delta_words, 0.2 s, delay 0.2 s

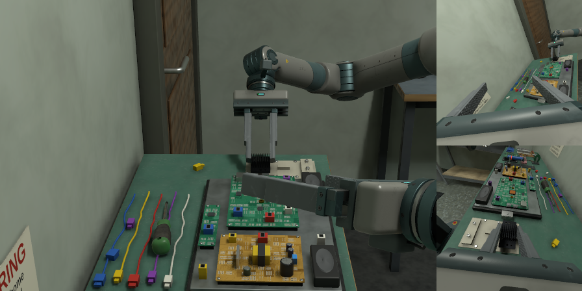R 83 592 1343, -5 63 -77, -100 0 7, 43. L 83 338 680, -63 20 75, 76 31 57, 128. Base. Camera 629, -1 39 92, 100 2 0

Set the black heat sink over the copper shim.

R left 2 up 41 near 45 tipaway 0 close 10 L right 0 tipaway 0 B500500500
